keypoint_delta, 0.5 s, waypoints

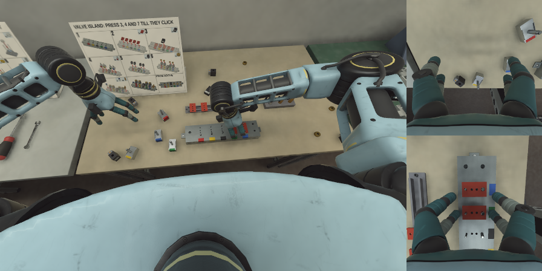R 146 516 264, 42 90 4, 10 0 -100, 60, tips 19 -38 131, 19 38 131, -19 35 131, -19 -35 130. L -326 446 271, 0 100 0, 100 0 9, 112, tips 19 66 131, 19 -66 131, -19 -66 131, -19 66 131. Base. Camera 571, 0 92 40, 100 0 0

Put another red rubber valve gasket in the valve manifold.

R494484511499499504500499495t500500500i500500500m500503500r500497501 L500500500500500500500500500 B500500500
